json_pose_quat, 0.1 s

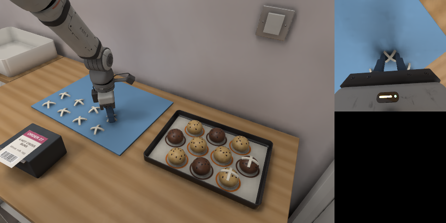R 634 111 22, 3 -4 -100, -73 -69 0, 30. Base. Camera 182 -363 558, 68 37 -63, 50 -86 4
{"arm": {"position": [0.634, 0.111, 0.022], "rotation": [0.013, 0.918, -0.395, 0.024], "gripper": 0.030}, "base": [0.000, 0.000, 0.000]}

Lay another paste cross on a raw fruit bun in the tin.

{"arm": {"position": [0.635, 0.110, 0.034], "gripper": 0.027}}
